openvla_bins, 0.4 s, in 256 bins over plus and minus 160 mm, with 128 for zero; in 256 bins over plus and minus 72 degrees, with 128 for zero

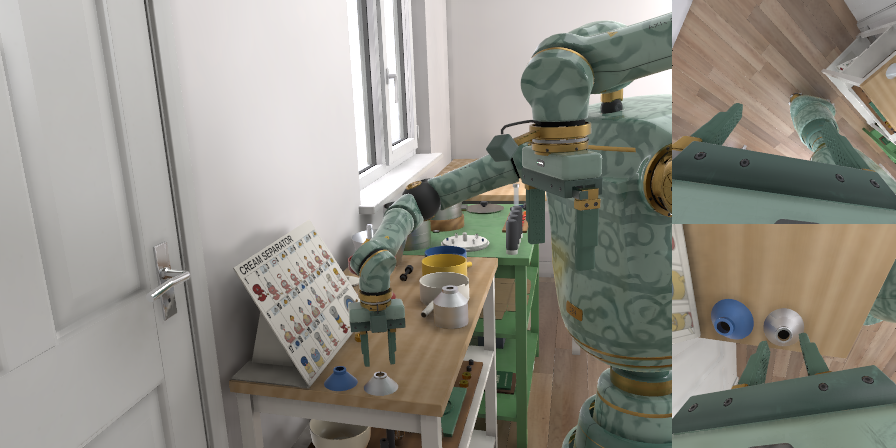R 90 280 1329, 7 97 24, 100 -8 2, 42. L 277 27 793, 8 97 24, -16 -22 96, 110. Base. Camera 662, -8 -97 -24

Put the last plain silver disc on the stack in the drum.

128 131 129 128 128 128 97 128 128 128 128 128 128 255 128 128 128
